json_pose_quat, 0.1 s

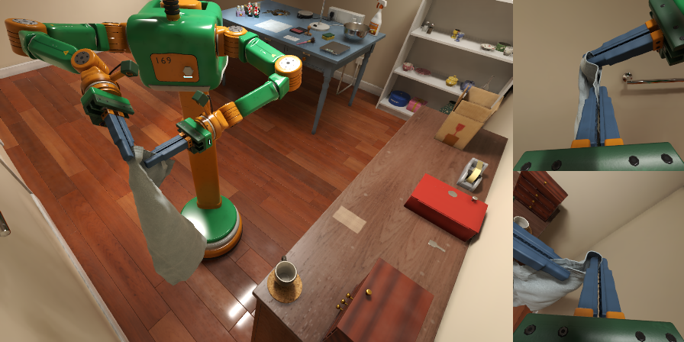R 543 -8 1214, 80 48 -35, 57 -47 67, 2. L 514 9 1170, 71 -71 -2, -71 -71 4, 3. Camera 908 200 1554, -69 6 -72, 4 100 5
{"right": {"position": [0.543, -0.008, 1.214], "rotation": [0.075, 0.645, 0.511, 0.564], "gripper": 0.002}, "left": {"position": [0.514, 0.009, 1.170], "rotation": [0.283, 0.665, -0.260, 0.641], "gripper": 0.003}}

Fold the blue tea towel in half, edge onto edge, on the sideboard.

{"right": {"position": [0.539, -0.006, 1.210], "rotation": [0.035, 0.674, 0.503, 0.540], "gripper": 0.000}, "left": {"position": [0.504, 0.014, 1.171], "rotation": [0.249, 0.718, -0.253, 0.599], "gripper": 0.000}}
